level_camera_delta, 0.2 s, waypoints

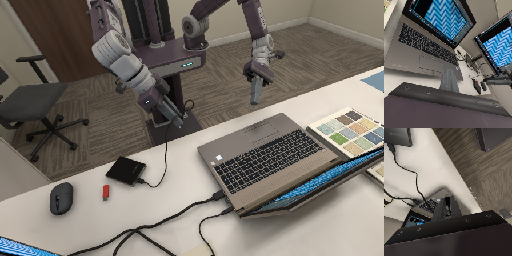R -75 411 450, 49 87 -1, 0 1 100, 15. L 191 448 567, -27 38 -88, -82 -58 0, 0. Camera 555, -6 71 70, 100 8 0

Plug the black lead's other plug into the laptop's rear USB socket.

R503503493477478513485 L533508507506489485500
